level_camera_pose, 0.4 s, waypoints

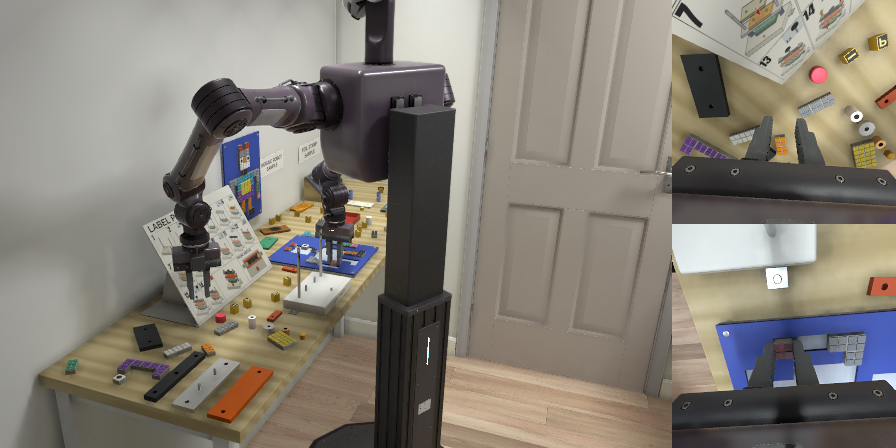R 0 731 1709, 0 100 1, -93 0 36, 19. L -330 655 1323, 0 100 1, 95 -1 31, 25. Base. Camera 766, 0 34 94, 100 -1 0
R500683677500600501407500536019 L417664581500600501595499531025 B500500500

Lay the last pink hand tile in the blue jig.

R500683677500600501406500535011 L418664581500600501595500532025
